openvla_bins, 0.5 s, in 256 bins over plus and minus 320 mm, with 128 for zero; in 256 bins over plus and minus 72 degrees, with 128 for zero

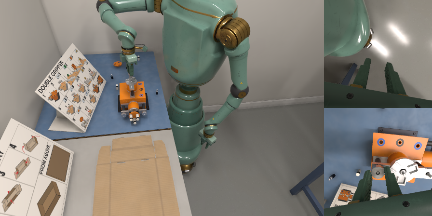R -175 -200 1114, -4 70 71, 46 64 -61, 26. L 292 254 1384, -3 70 71, 63 57 -53, 30. Base. Camera 1638, 3 -70 -71

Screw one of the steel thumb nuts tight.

128 128 128 126 162 162 1 128 128 128 128 128 128 68 128 128 128
